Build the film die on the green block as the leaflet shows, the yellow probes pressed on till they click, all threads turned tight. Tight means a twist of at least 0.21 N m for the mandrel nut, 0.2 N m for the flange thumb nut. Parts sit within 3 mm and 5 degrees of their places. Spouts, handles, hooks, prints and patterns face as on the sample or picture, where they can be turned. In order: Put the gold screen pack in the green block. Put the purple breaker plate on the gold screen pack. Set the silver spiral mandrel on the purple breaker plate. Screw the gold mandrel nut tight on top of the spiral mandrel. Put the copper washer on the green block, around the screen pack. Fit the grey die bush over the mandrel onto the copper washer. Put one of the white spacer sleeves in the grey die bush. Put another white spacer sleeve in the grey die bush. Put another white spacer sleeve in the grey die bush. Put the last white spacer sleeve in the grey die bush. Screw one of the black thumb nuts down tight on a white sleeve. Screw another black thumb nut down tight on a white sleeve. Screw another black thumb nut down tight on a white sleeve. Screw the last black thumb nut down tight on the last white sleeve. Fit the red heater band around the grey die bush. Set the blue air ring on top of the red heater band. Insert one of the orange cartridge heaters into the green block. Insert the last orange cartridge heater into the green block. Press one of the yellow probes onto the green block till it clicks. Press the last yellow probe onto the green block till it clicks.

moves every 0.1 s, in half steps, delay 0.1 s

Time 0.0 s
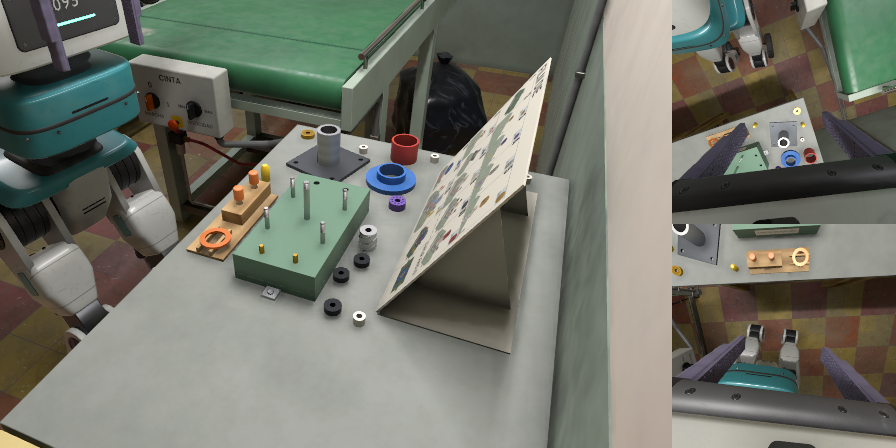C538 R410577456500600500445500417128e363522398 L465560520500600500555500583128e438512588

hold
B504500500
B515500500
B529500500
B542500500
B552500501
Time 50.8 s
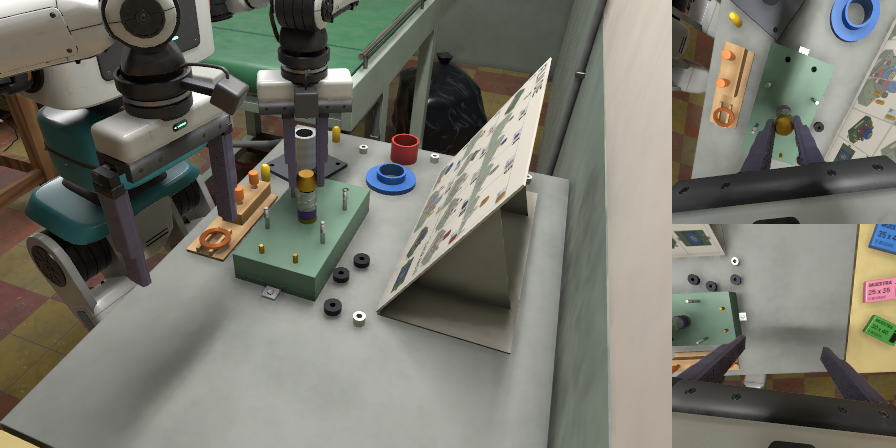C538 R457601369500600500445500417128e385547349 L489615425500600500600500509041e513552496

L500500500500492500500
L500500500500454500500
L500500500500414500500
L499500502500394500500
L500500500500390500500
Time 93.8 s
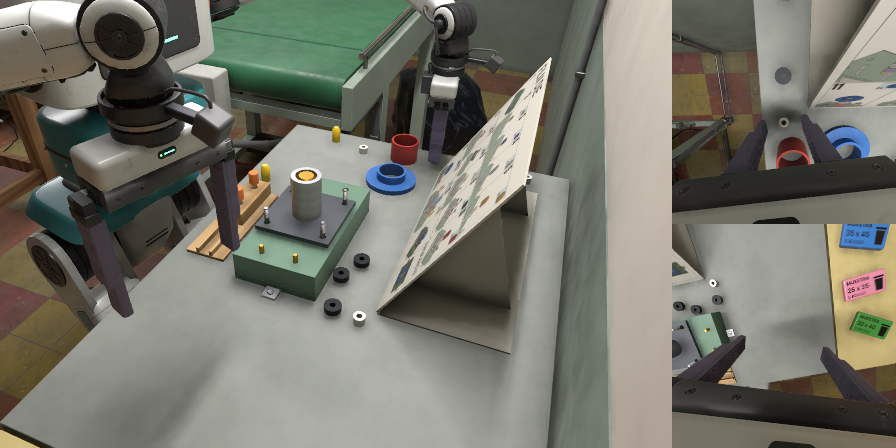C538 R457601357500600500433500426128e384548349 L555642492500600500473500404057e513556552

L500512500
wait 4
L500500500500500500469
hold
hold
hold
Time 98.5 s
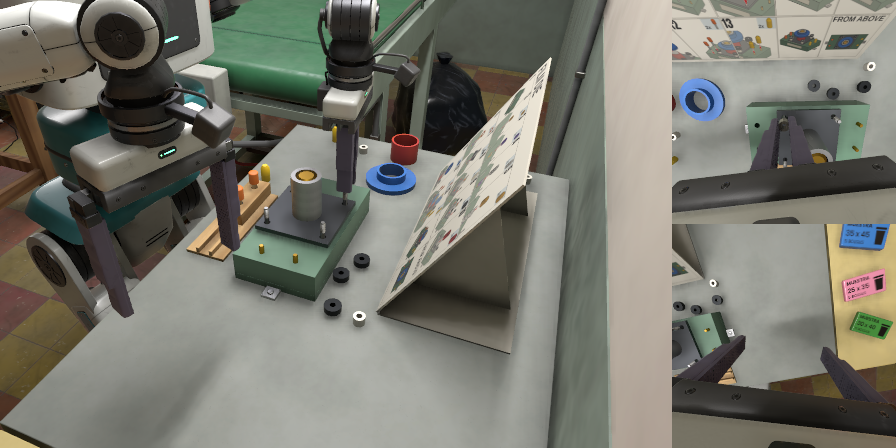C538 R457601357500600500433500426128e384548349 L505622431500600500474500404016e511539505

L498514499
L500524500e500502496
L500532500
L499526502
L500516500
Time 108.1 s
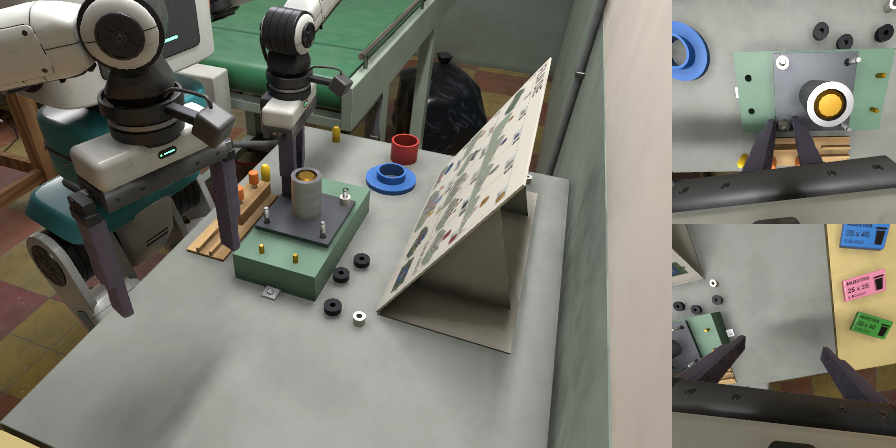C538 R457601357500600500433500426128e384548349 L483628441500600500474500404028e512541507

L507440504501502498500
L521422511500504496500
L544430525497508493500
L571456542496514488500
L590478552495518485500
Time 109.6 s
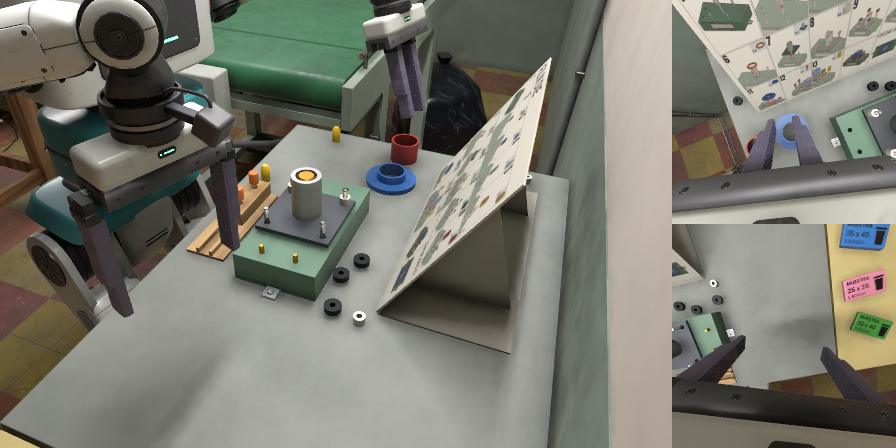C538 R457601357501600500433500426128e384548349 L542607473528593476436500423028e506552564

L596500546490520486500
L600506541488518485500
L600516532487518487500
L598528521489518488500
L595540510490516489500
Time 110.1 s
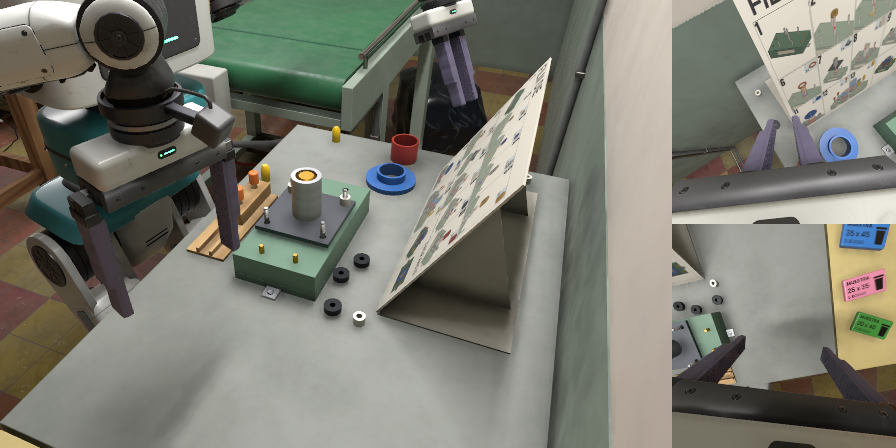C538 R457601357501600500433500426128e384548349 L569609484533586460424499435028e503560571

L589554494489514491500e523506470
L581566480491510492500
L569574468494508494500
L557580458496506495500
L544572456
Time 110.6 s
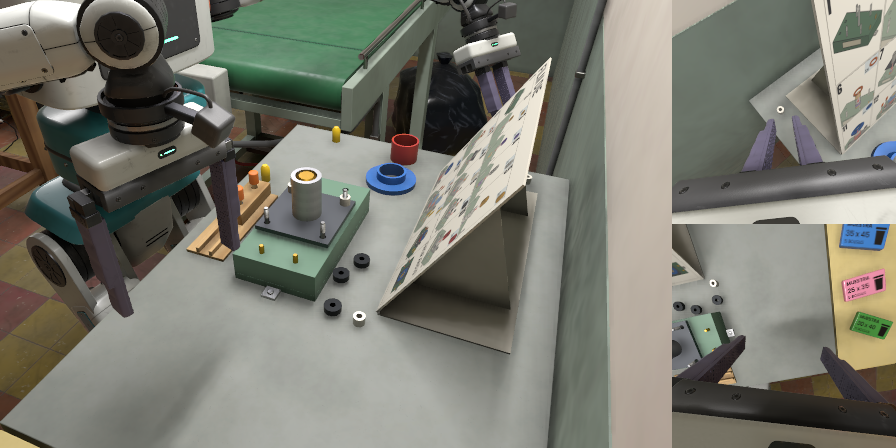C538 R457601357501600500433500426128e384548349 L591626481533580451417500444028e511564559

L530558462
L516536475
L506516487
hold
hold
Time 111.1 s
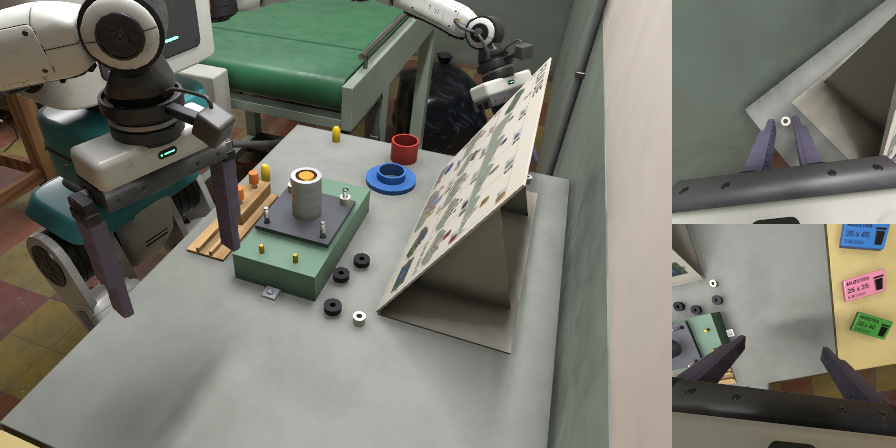C538 R457601357500600500433500426128e384548349 L597637475534580450417500444028e515567552

hold
hold
L504514490
L509528482
L508530479
L507522485
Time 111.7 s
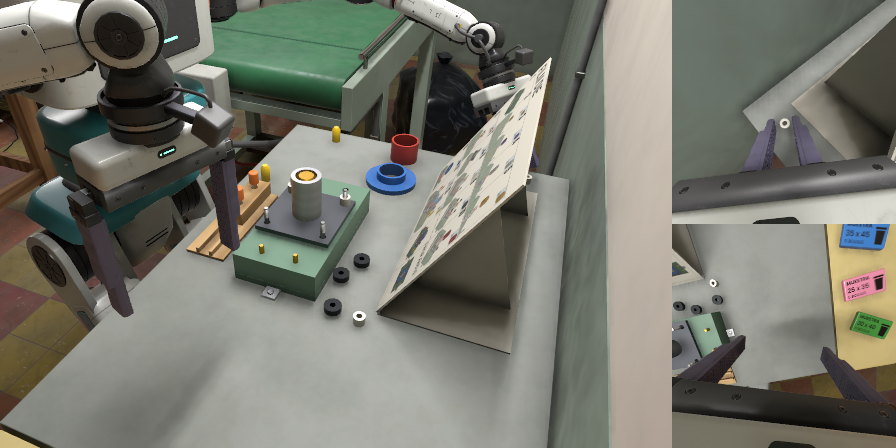C538 R457601357500600500433500426128e384548349 L598640472534580450417500445028e516570548

L504512493
hold
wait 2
L500500500500500500472
hold
hold
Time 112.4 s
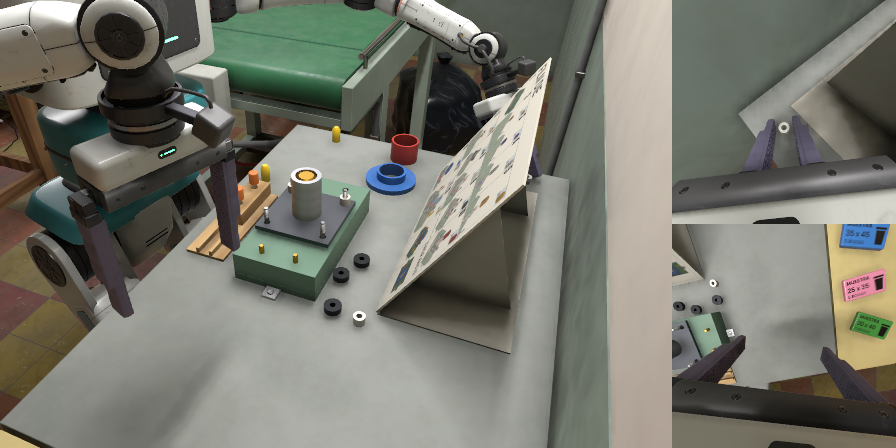C538 R457601357500600500433500426128e384548349 L599643471534580450417500444018e516570547

hold
hold
hold
L494490506
L483472516
L465458530
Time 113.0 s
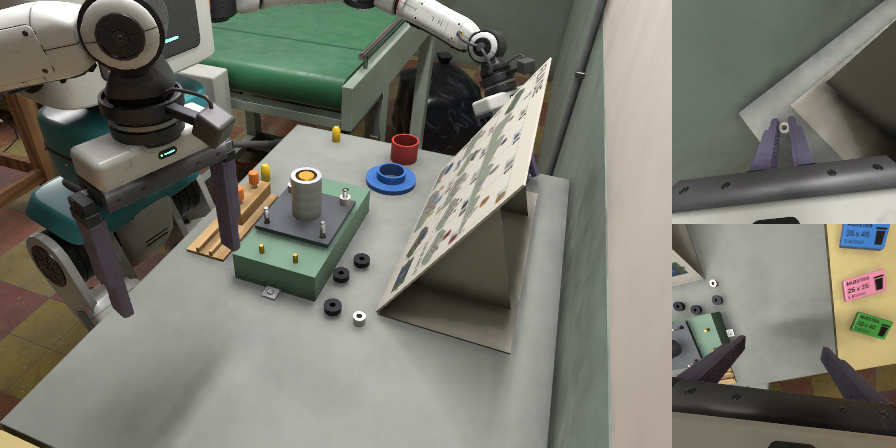C538 R457601357500600500433500426128e384548349 L597640472534580450417500444016e515569550

L443456547
L425460557
L416466559499502502500
L409470540499508502500
L402470514501516503500
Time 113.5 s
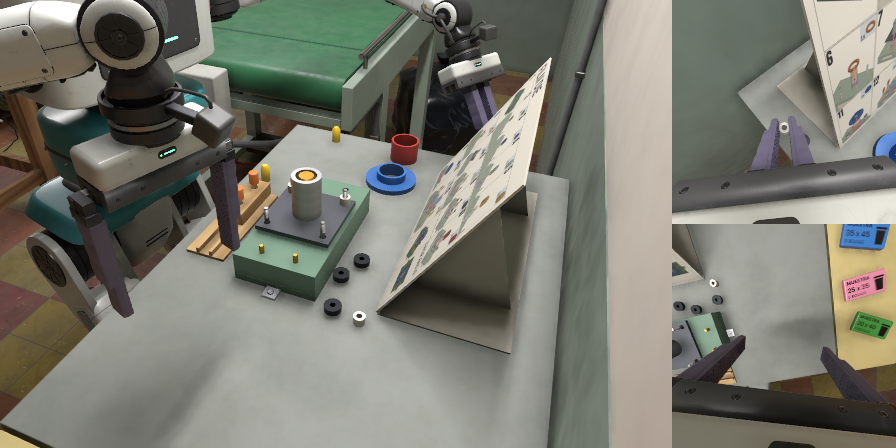C538 R457601357500600500433500426128e384548349 L577630485533579449416500446016e502566573

L399470484502524501500
L402474458502532501500e484492514
L408476440501536503500
L412478429499536502500
L417482425499536502500
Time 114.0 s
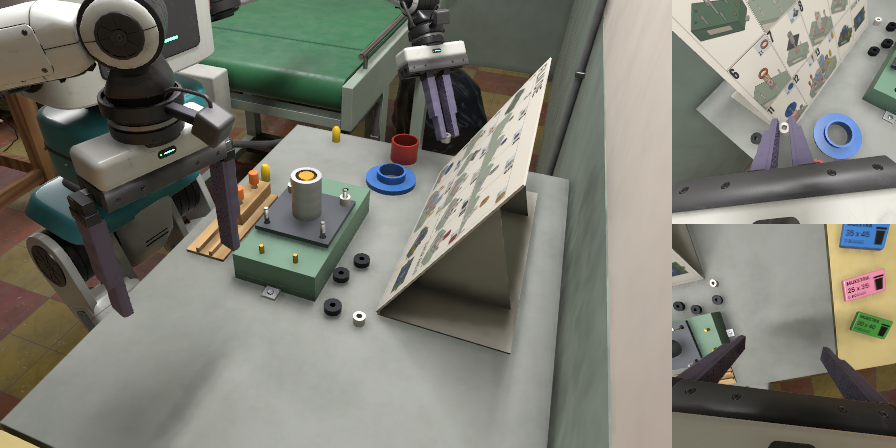C538 R457601357500600500433500426128e384548349 L552622474518580442404500471016e499565576

L419484422500538500500
L423484419500538500500
L427484417499538502500e537478445
L428484415499538502500e537474436
L430486416500536500500
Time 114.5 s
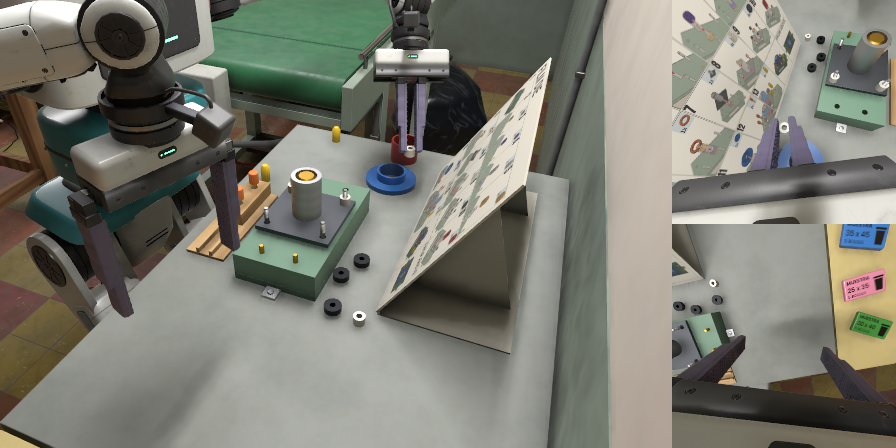C538 R457601357500600500433500426128e384548349 L531618451496580440400500506016e508560563

L430486416500536500500
L430486416500536500500
L431486417498536499500
L431486417497536501500
L430486419499536502500e518490403
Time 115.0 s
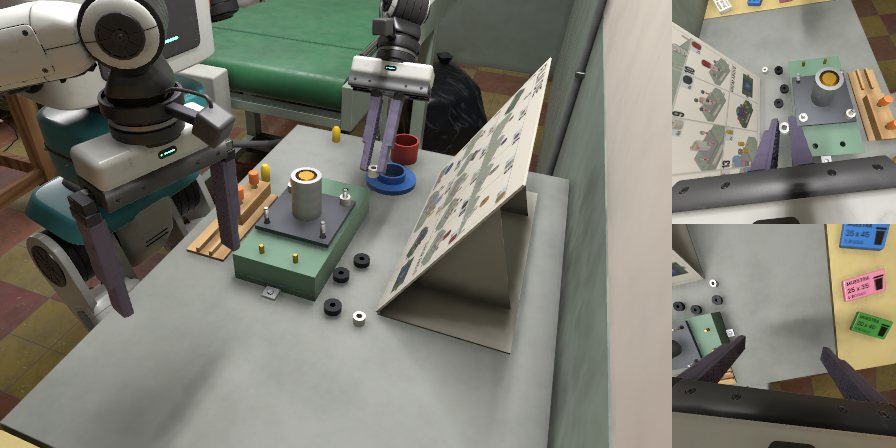C538 R457601357500600500433500426128e384548349 L510614426474580446410500543016e517557540

L431486417500538500500
L435490422498536499500
L442502431498530499500
L456518449499522502500
L476532471500512500500
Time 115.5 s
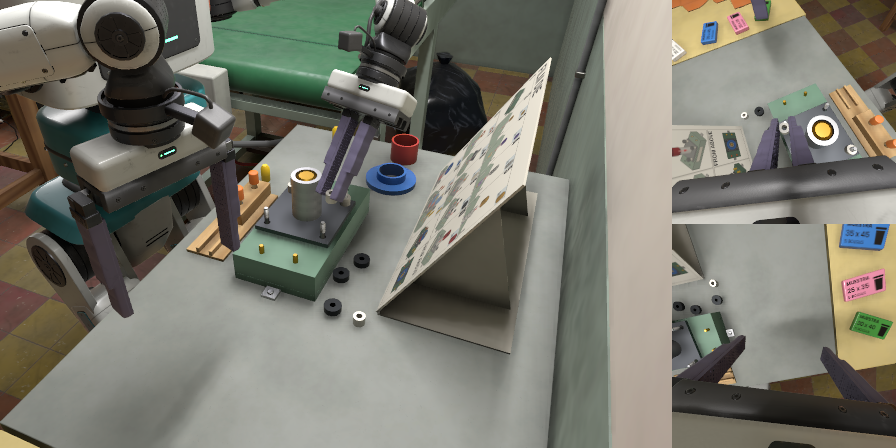C538 R457601357500600500433500426128e384548349 L495615408460580455425499566016e518558515

L491532488498504499500
hold
hold
L500498500500500500500
L500500500
L500502500
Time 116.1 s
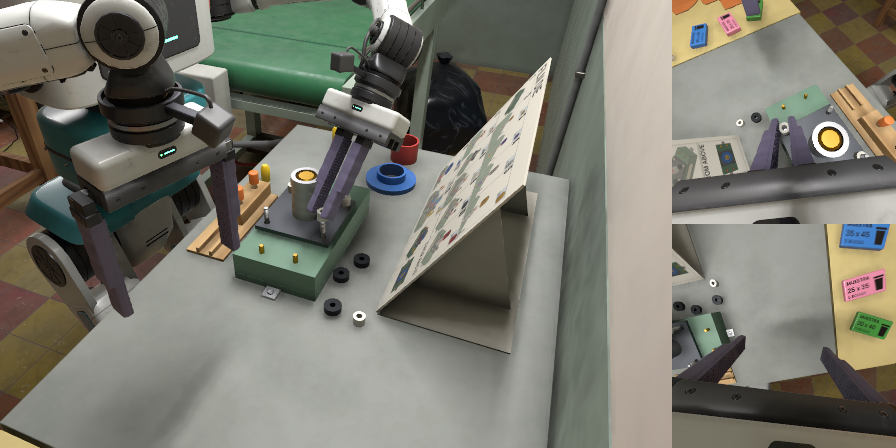C538 R457601357500600500433500426128e384548349 L495618408460580455426500567016e518560513

L499506502
L499508502
L500508500
L500510500
L500512500
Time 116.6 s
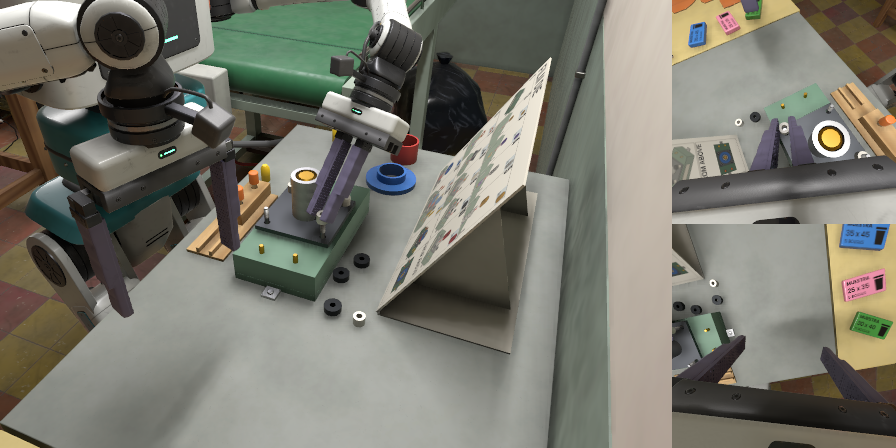C538 R457601357500600500433500426128e384548349 L494620408460580455426500567016e519561513

L500518500
L502528501
L502530501
L500524500
L500512500
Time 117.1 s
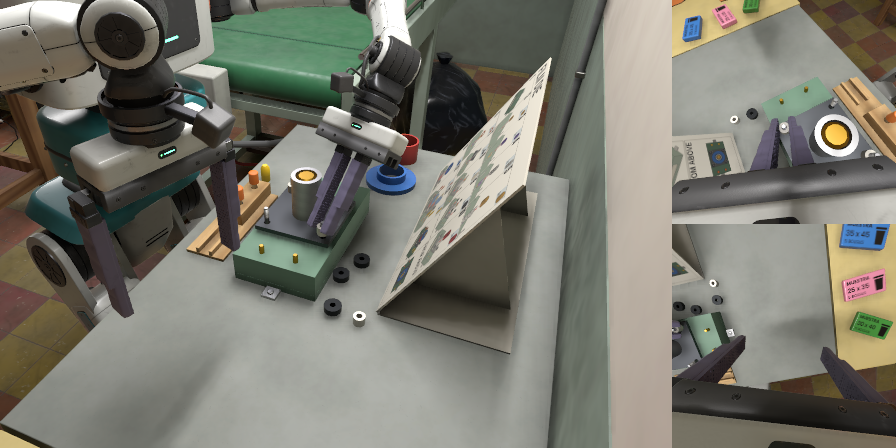C538 R457601357500600500433500426128e384548349 L494627408460580455426500567016e519564513

L500504500
hold
hold
R521510508500498500460 L500500500502500501512
R545522519500494500460 L500496500
R569534529499492502460 L501476498e498482499
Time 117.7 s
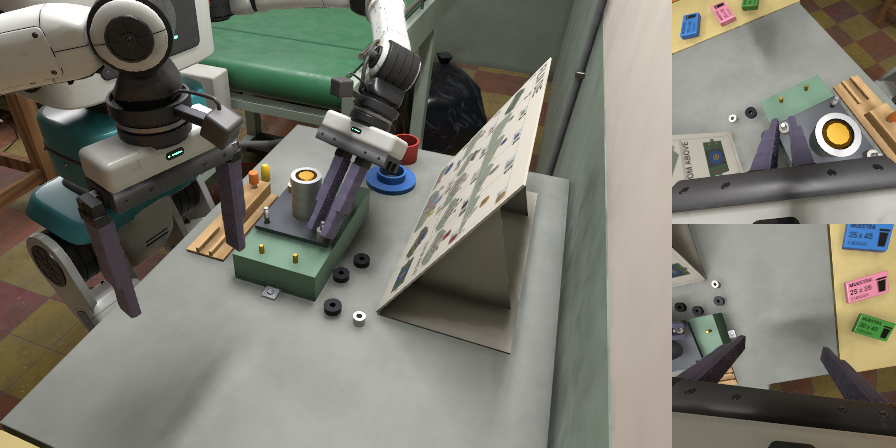C538 R462603359500600500434500425128e388549349 L494627408459580456426499567028e519564513

R582540535500490500500 L502450501e498472503
R589542539500490500460 L505424508501500498500e496460510
R591542540500490500460 L510410518505500496500e494452513
R591542540499490497460 L526418542511500490500e492446524
R592544538499490497465 L540436565516500486500e492446532
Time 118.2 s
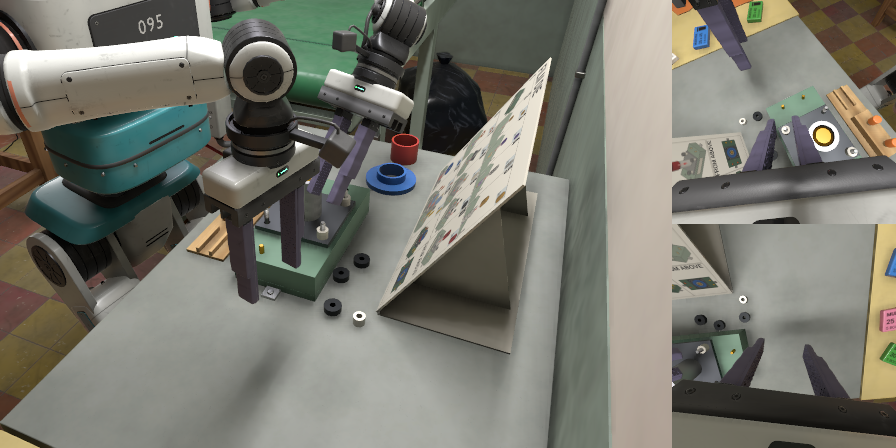C538 R485615369499600500441500419047e412551357 L497608412463583458425500567028e518553516

R590548537499490497500 L549462584521502482500e492456540
R587554535499490497500 L557482594522502480500e492466542
R575566530501490498500 L560494596524500480500e491472544
R562574525498492499500 L562498597525500478500e490474539
R540570515498496499500 L561498599525500478500
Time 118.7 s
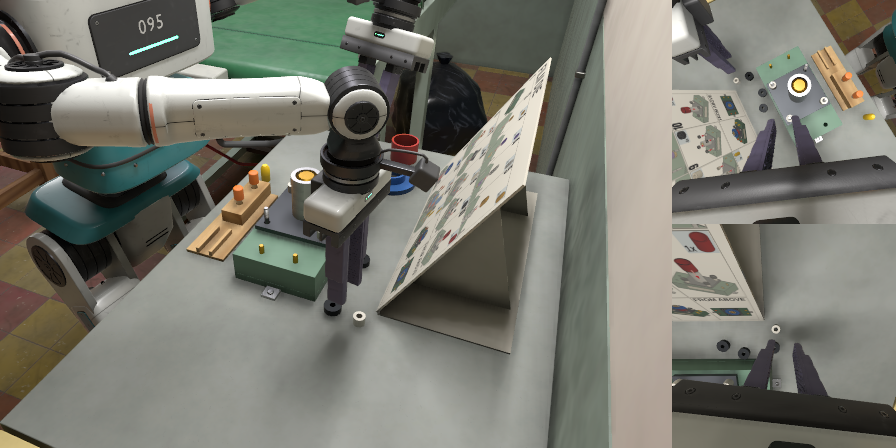C538 R507631378499600500449500414031e432560371 L513602437479595476426500567028e515543527

R517556506 L559498598525500478500
R506530501 L557498597525500478500
L556496591524502480500
L546496573519502484500e491488525
L530498550513500487500e492488516
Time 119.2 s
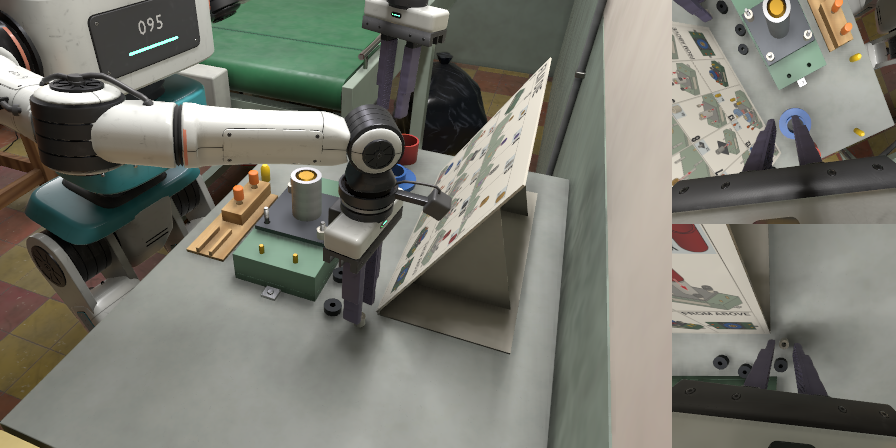C538 R509638380499600500449500414031e435565373 L527601462497600497426500567028e513540537

R499500497 L516500524
hold
L502500501502500501500
hold
hold
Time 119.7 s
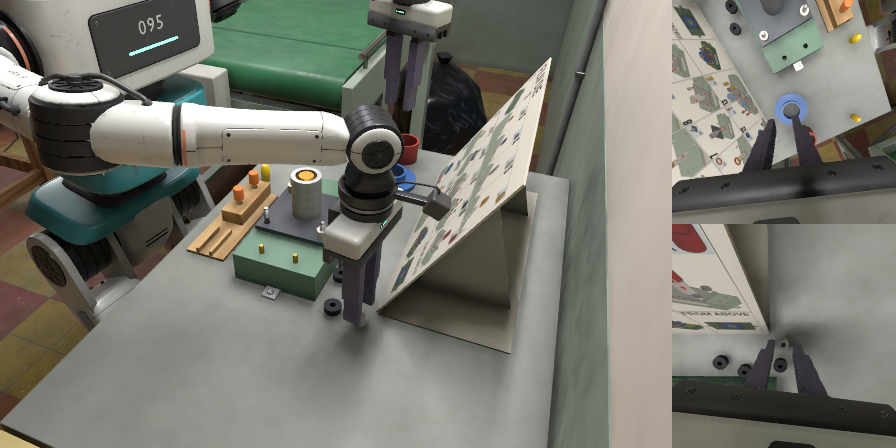C538 R509638379500600500449500414031e435565373 L529601465500600500426500567028e512540538

hold
hold
R502514501
R502528501
R499530502500498500500
R500520500
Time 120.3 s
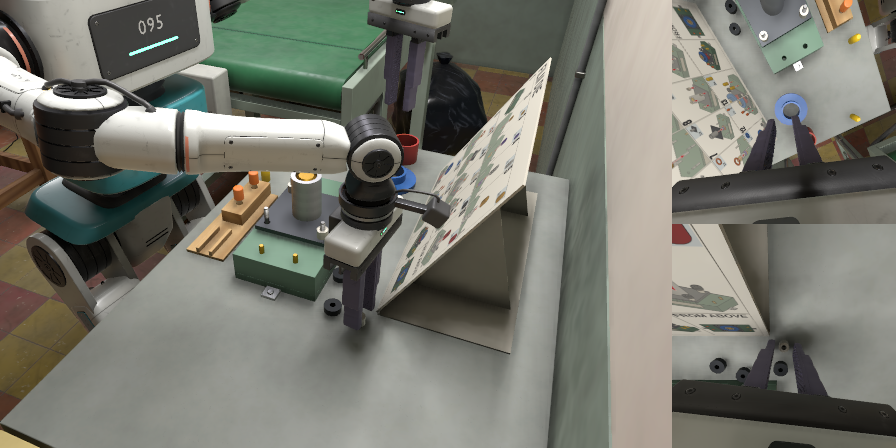C538 R509643379499600500450500414031e435567373 L529601465500600500426500567028e512540538

R500510500
hold
hold
hold
R500500500500500500469
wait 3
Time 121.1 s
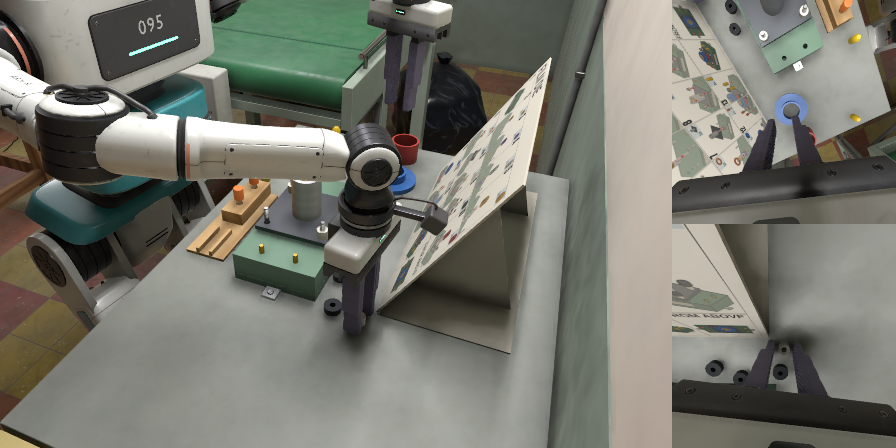C538 R509644379500600500450500413029e435568373 L529601465500600500426500567028e512540538

hold
hold
R500490500
R499470502
R490450513
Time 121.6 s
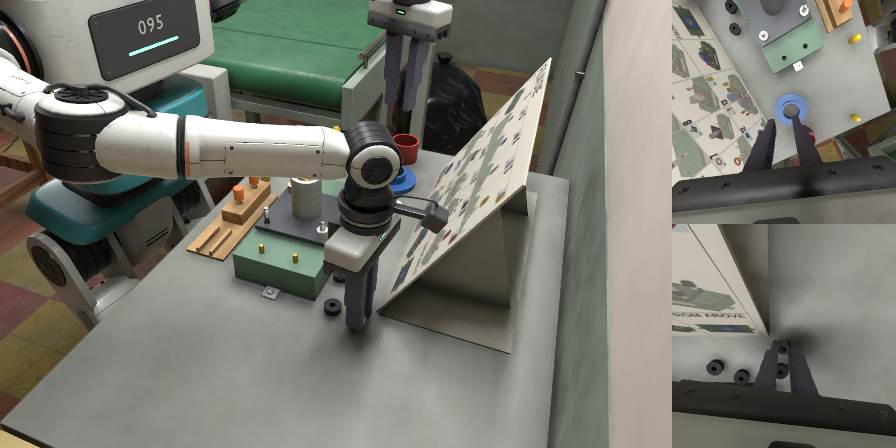C538 R509641380500600500450500413017e435566373 L529601465500600500426500567028e512540538

R476436527
R461436544
R448448557e466458474
R441460565e467462477
R440464566e473468483
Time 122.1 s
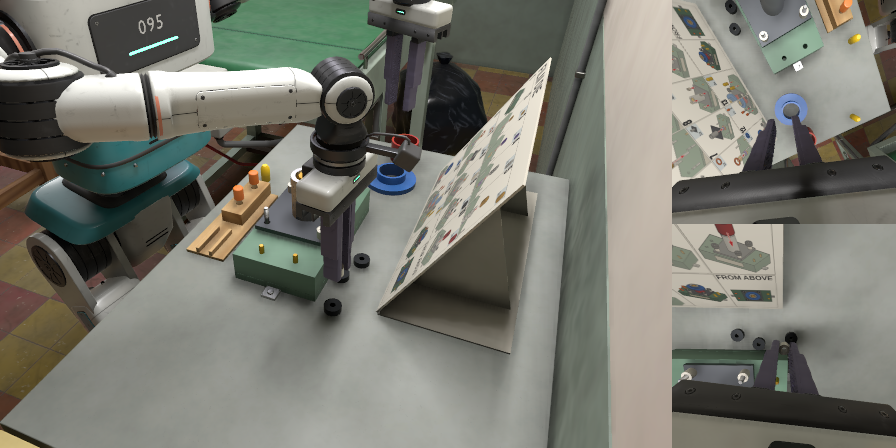C538 R498626392501600499450500413017e427555367 L529601465499600500426500567028e512539538

R441466569
R441466569
R440464566
R442464567
R445474562
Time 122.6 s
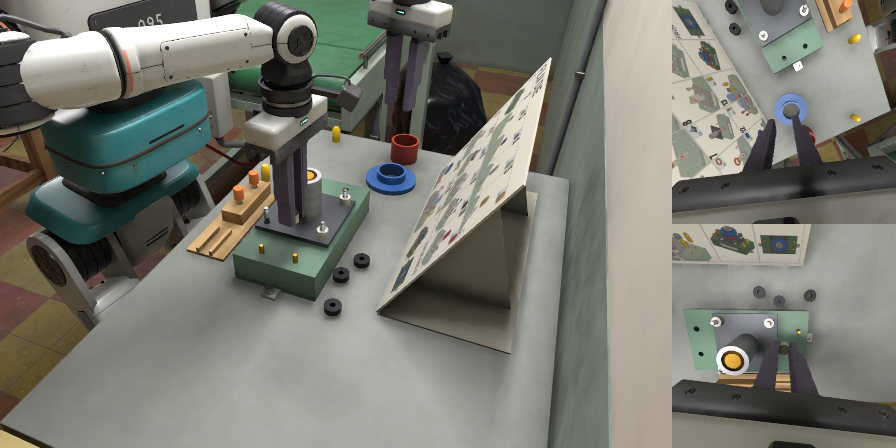C538 R482617410500600499450500413017e422548364 L529601465499600500426500567028e512539538

R453490553e495482504
R468510537
R483526520
R495528508
hold
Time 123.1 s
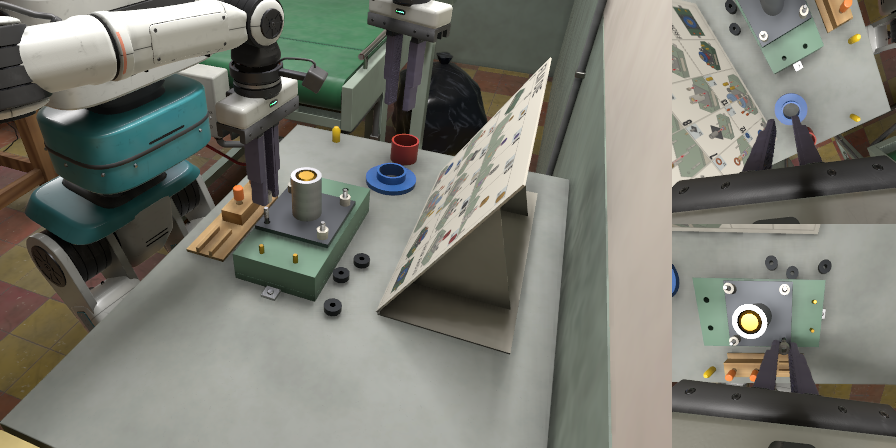C538 R474619419500600500450500413017e422547365 L529601465500600500426500567028e512540538

hold
hold
R500502500
R499506497
R499508497
R500510500
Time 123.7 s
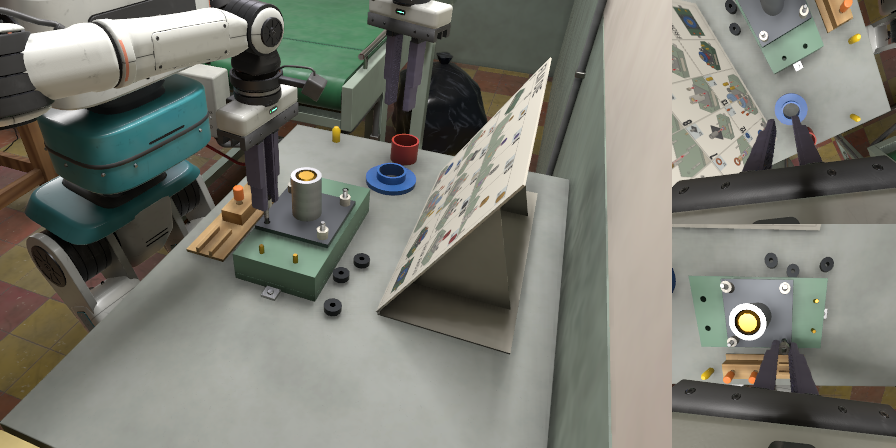C538 R474621418500600500450500413017e422548365 L529601465500600500426500567028e512540538

R500512500
R500514500
R500524500
R500532500
R500526500
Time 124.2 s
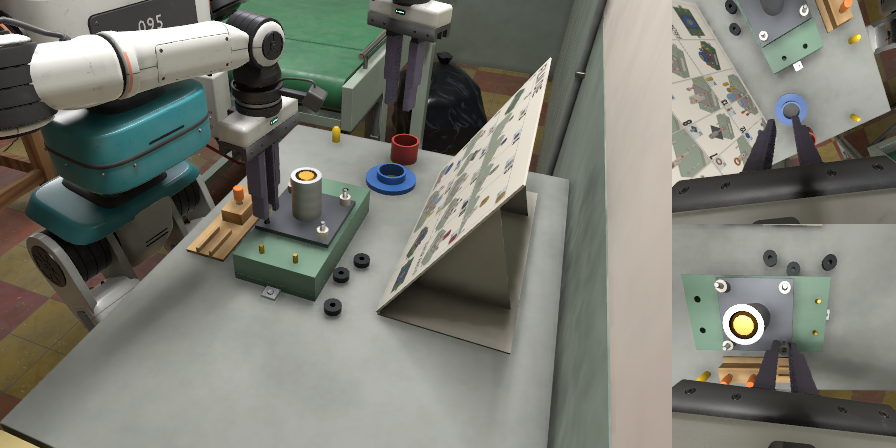C538 R474626418499600500450500413017e423551364 L529601465500600500426500567028e512540538

R500516500
R499508502
hold
R500500500
hold
R501500498500500500511
hold
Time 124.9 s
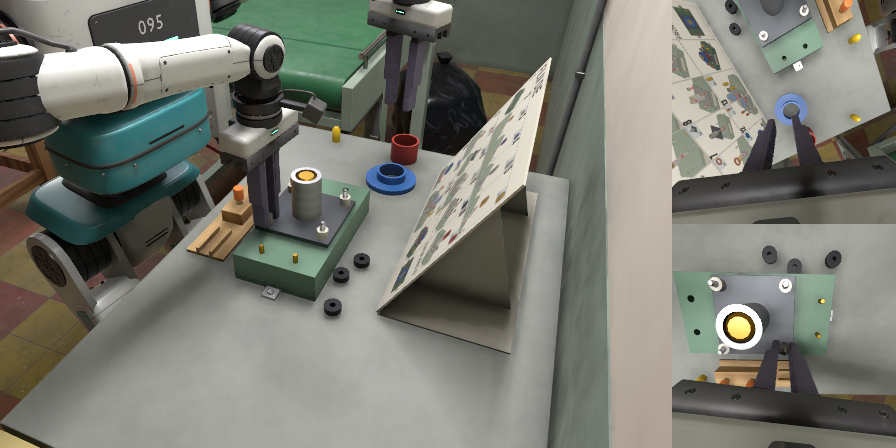C538 R474629419500600500450500413017e423552364 L529601465500600500426500567028e512540538

R500500500
hold
R500496500
R500476500
R501454498
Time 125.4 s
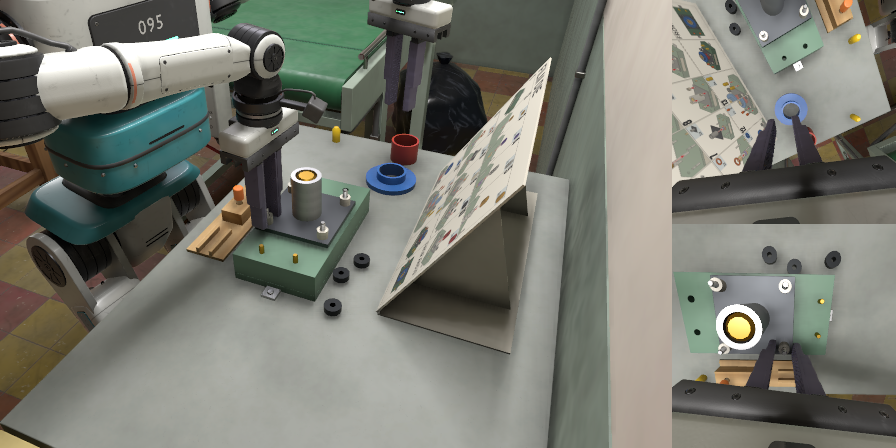C538 R474627418500600500450500413028e423551364 L529601465500600500426500567028e512540538

R505440492
R515440479
R533468459e493484500
R546504441e498506496
R553530430e504526493
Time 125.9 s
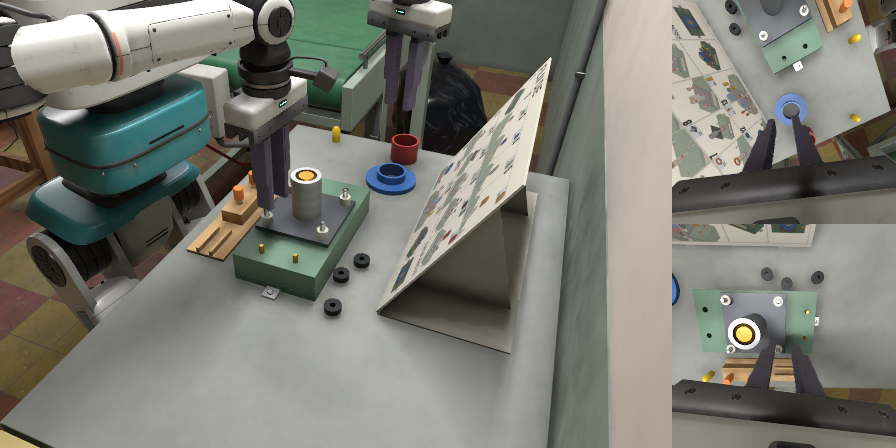C538 R480617410500600500450500413028e421548364 L529601465500600500426500567028e512540538

R556540424e508532495
R558542423e512530500
R556544424e516530505
R553552430
R547558440
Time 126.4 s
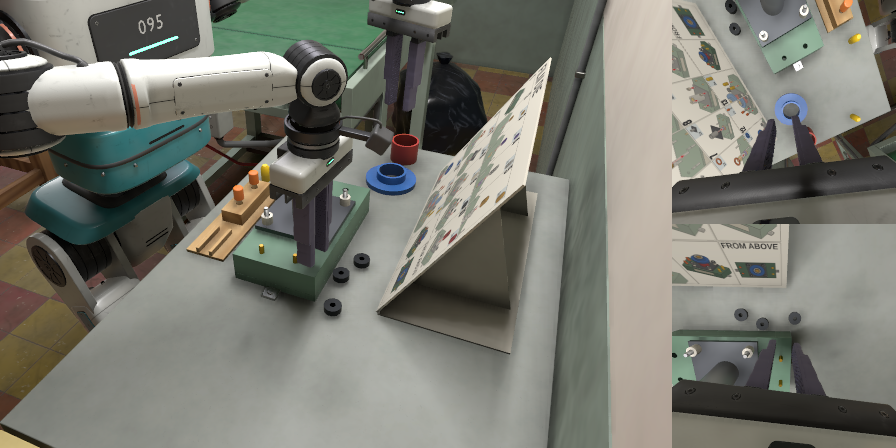C538 R495629390499600501450500413028e425557365 L529601465500600500426500567028e512540538

R530554462
R513546482
R505526496
hold
R502500501
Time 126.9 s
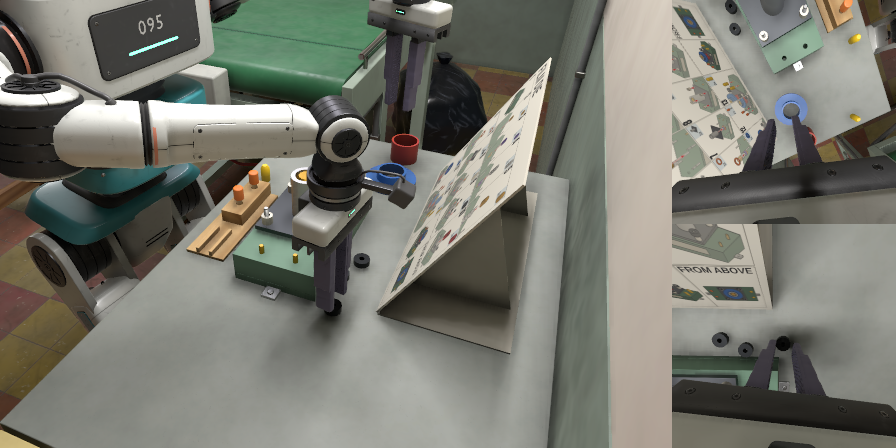C538 R499638385499600500450500413028e428562366 L529601465500600500426500567028e512540538

hold
R500500500501502498512
hold
R499500502500500500500
hold
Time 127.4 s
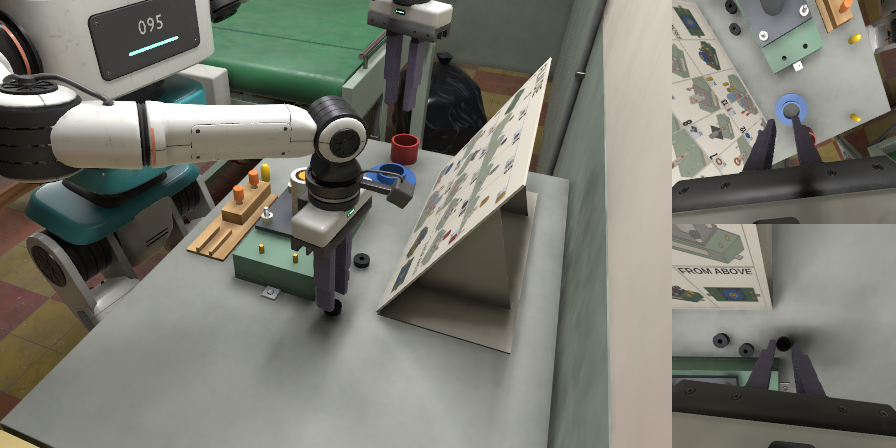C538 R499638385500600500449500414040e427562366 L529601465500600500426500567028e512540538

R500502500
R501514498
R502528501
R502530501
R500522500
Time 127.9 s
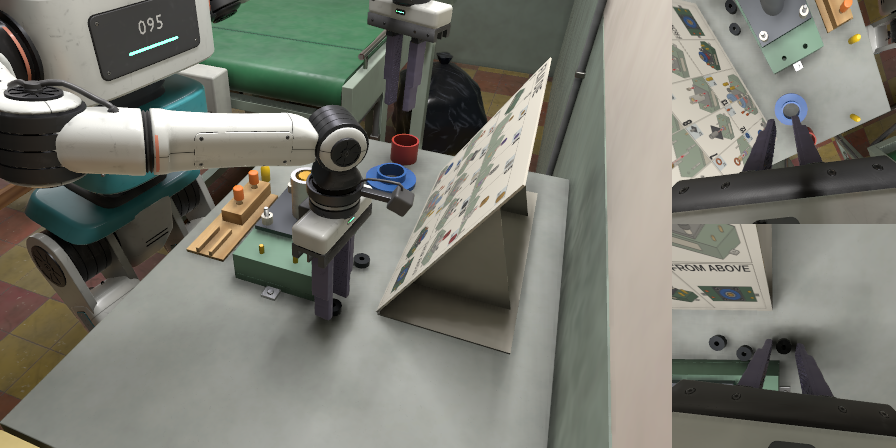C538 R500643385500600500449500414040e428564366 L529601465500600500426500567028e512540538

R500512500
hold
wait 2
R500500500500500500460
hold
hold
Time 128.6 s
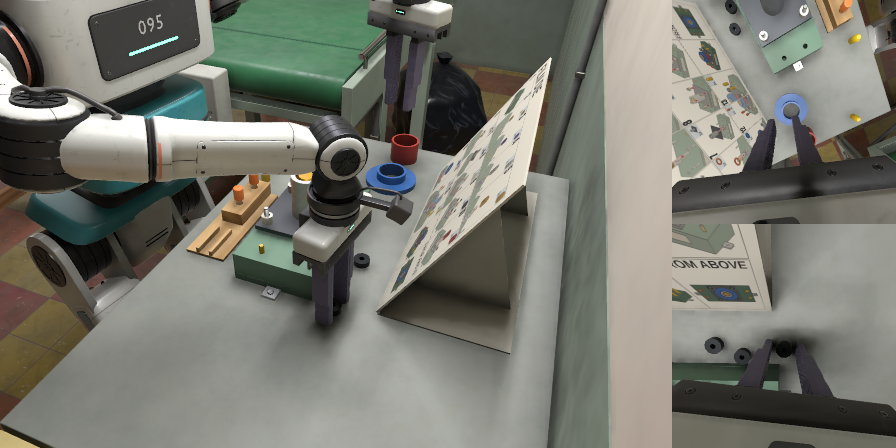C538 R500644385500600500449500414030e428565366 L529601465500600500426500567028e512540538

hold
hold
hold
R500488500
R499470502
R499446506
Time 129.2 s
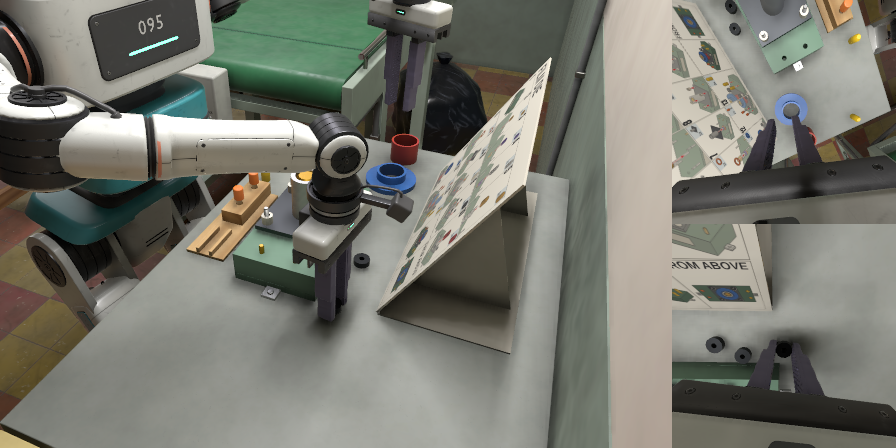C538 R500640385500600500450500414026e427564366 L529601465500600500426500567028e512540538

R498424515
R495416530
R493420545
R492432561
R490444574e511462521
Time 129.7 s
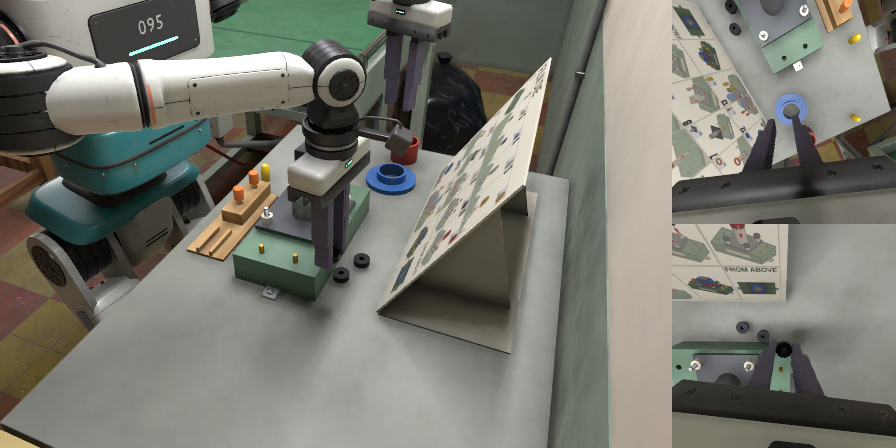C538 R498621395500600500449500414026e428554368 L529601465500600500426500567028e512540538

R488462573e511468521
R490482562
R494506543
R497524524
R499526509
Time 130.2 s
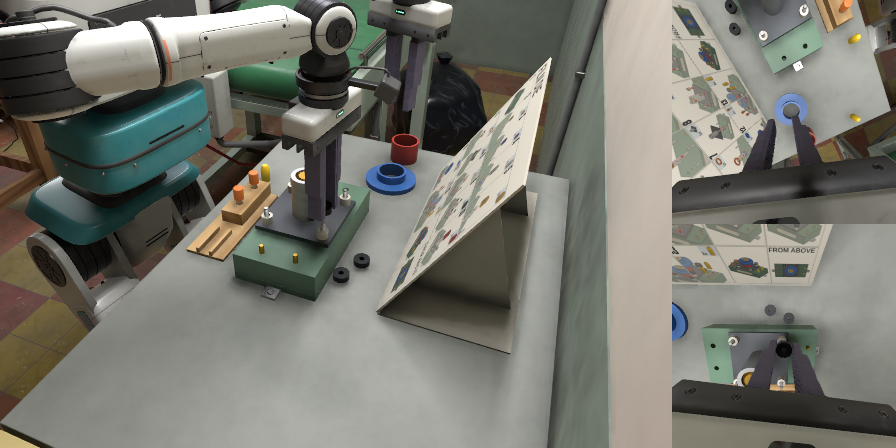C538 R496618409500600500449500414026e430550372 L529601465500600500426500567028e512540538

R501514503
hold
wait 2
R500502500
R500506500
R500508500
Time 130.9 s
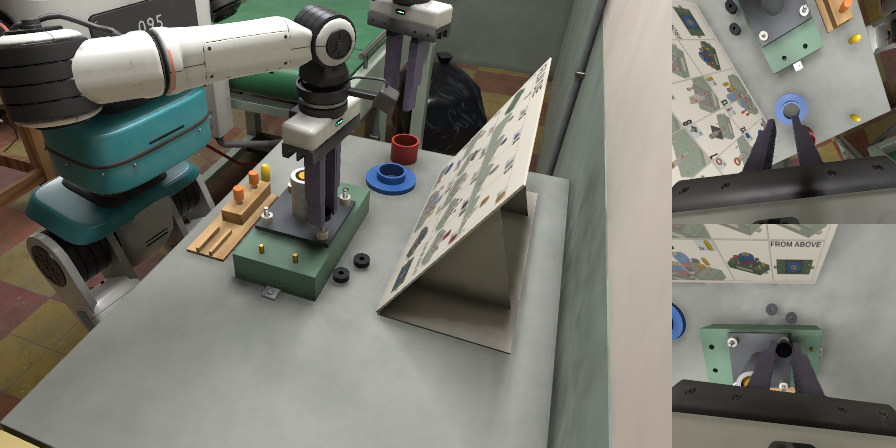C538 R496620409500600500449500414026e431551372 L529601465500600500426500567028e512540538

R500508500
R500510500
R500512500
R500512500
R500512500
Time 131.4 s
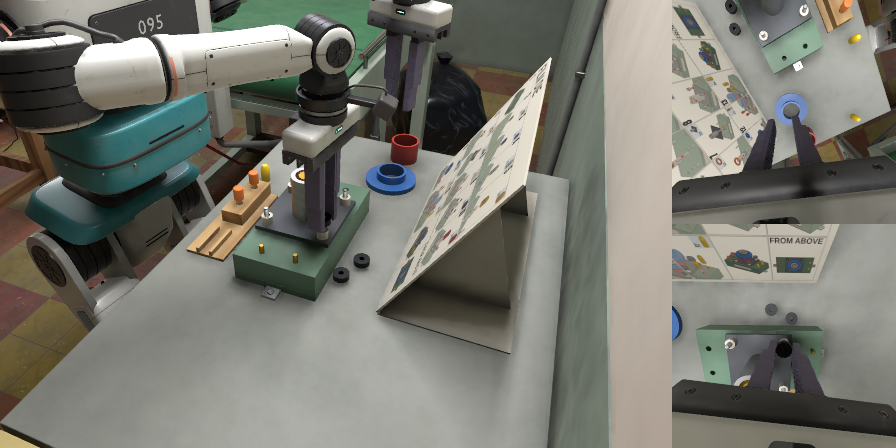C538 R496623409500600500450500414026e431553371 L529601465500600500426500567028e512540538

R500508500
hold
hold
R500504500500546500500
R500504500500590500500
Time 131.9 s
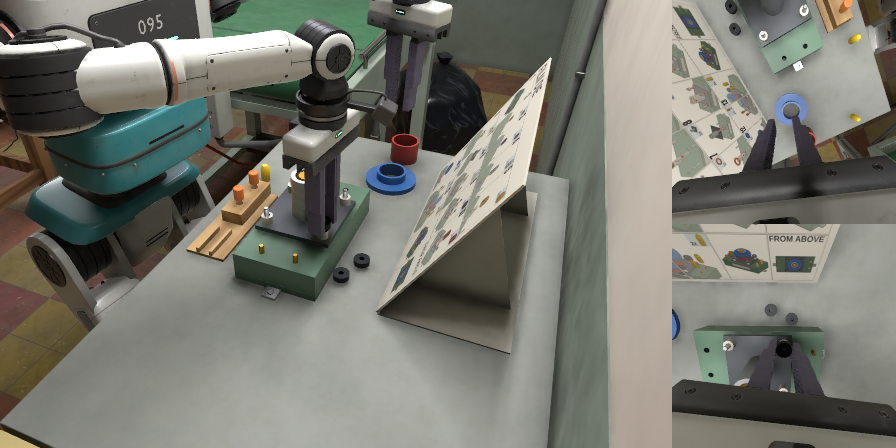C538 R496624409500600500439500421026e431553371 L529601465500600500426500567028e512540538

R500504500500608500500
R500504500500610500500e500484504
R498504499500610500500
R498504499500610500500
R498504499500610500500
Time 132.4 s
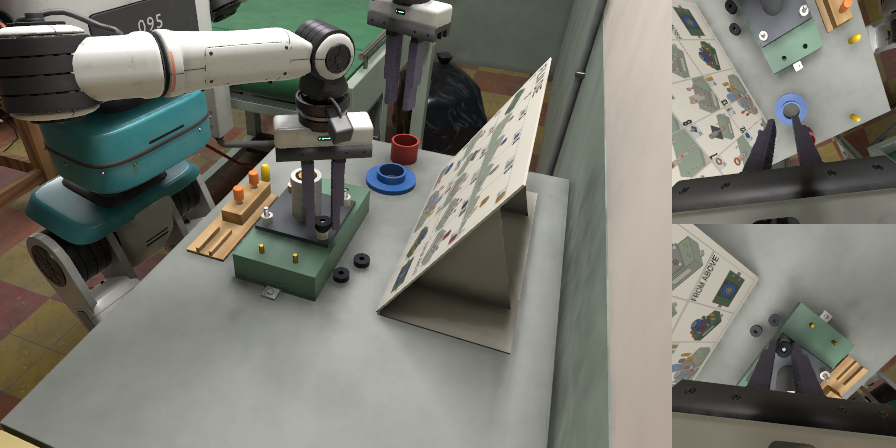C538 R496624409500600500401500510026e431549372 L529601465500600500426500567028e512539538

R498504499500610500500
R498504499500610500500e500482507
R498504499500610500500
R498504499499610502500
R498504499499608502500
